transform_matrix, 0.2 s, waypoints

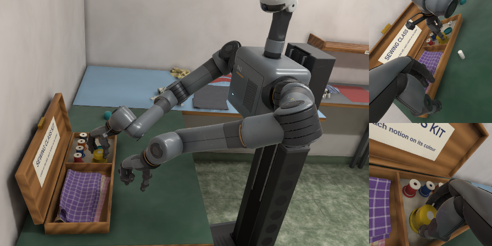R 649 -109 863, 0 -1 -100, 64 -77 0, 41, tips 17 15 124, 26 72 125, 6 72 125, -14 43 56. L 553 184 937, 1 1 -100, -65 76 0, 40, tips 17 -19 124, 26 -75 125, 6 -75 125, -13 -40 67. Camera 715 984 1625, -31 -82 -48, -95 29 12
right matrix: 0.770 0.638 -0.001 0.649 0.638 -0.770 -0.006 -0.109 -0.004 0.004 -1.000 0.863; gripper: 0.041; thumb: 0.017 0.015 0.124; index: 0.026 0.072 0.125; middle: 0.006 0.072 0.125; ring: -0.014 0.043 0.056
left matrix: -0.761 -0.648 0.007 0.553 -0.648 0.761 0.006 0.184 -0.009 0.000 -1.000 0.937; gripper: 0.040; thumb: 0.017 -0.019 0.124; index: 0.026 -0.075 0.125; middle: 0.006 -0.075 0.125; ring: -0.013 -0.040 0.067

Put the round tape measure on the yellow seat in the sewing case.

right matrix: 0.770 0.638 -0.002 0.649 0.638 -0.770 -0.002 -0.109 -0.003 0.000 -1.000 0.854; gripper: 0.027; thumb: 0.018 0.029 0.122; index: 0.025 0.065 0.124; middle: 0.006 0.064 0.123; ring: -0.013 0.042 0.056
left matrix: -0.757 -0.653 0.007 0.553 -0.653 0.757 0.007 0.184 -0.010 0.001 -1.000 0.938; thumb: 0.017 -0.018 0.124; ring: -0.013 -0.041 0.067
